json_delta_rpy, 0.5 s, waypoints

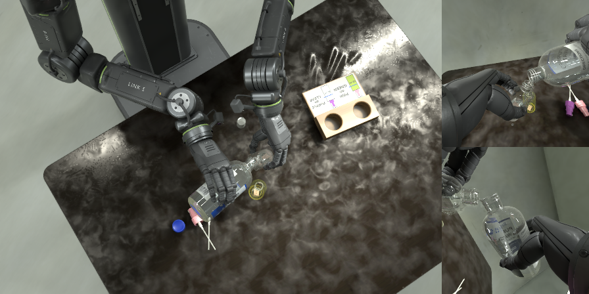R 515 -138 189, 72 -38 -58, 68 22 70, 55, tips 15 6 105, 17 72 105, 3 74 105, -11 74 102, -24 70 92. L 490 -14 135, 17 -51 -84, -97 -25 -4, 31, tips 13 -17 104, 20 -61 105, 5 -60 105, -8 -34 48, -18 -34 44. Base. Camera 662 -230 1287, -20 13 -97, 54 84 0

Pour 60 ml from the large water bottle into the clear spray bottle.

{"right": {"position": {"x": 0.1, "y": 0.2, "z": 1.4}, "rotation": {"roll": -1.1, "pitch": 0.2, "yaw": 0.0}, "grip": 0.49, "thumb": {"thumb_x": 0.6, "thumb_y": 34.0, "thumb_z": -7.0}, "index": {"index_x": -0.6, "index_y": -17.5, "index_z": -1.8}, "middle": {"middle_x": 0.5, "middle_y": -10.7, "middle_z": -1.1}, "ring": {"ring_x": 1.1, "ring_y": -3.9, "ring_z": -0.2}, "little": {"little_x": 0.2, "little_y": -1.1, "little_z": 0.2}}, "left": {"position": {"x": -0.1, "y": 0.0, "z": 0.2}, "grip": 0.20, "thumb": {"thumb_x": 1.1, "thumb_y": -16.6, "thumb_z": -3.9}, "index": {"index_x": -0.9, "index_y": 8.3, "index_z": -1.8}, "middle": {"middle_x": -0.3, "middle_y": 8.3, "middle_z": -2.4}, "ring": {"ring_x": 0.0, "ring_y": -0.1, "ring_z": -0.2}, "little": {"little_x": 0.3, "little_y": 0.0, "little_z": 0.0}}, "base": {"forward": -0.1, "left": -0.2, "turn_left": 0.0}}
